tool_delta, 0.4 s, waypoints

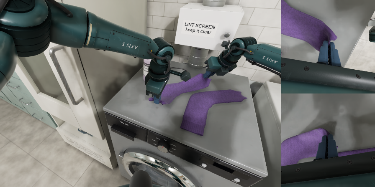R 327 361 558, -15 88 46, 99 11 10, 2. L 66 362 384, 5 99 10, -44 11 -89, 4. Base. Head 0 41. Camera 1277, 0 65 76, 100 0 0

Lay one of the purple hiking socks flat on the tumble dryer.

R492558438508499504498 L568489456508500500496
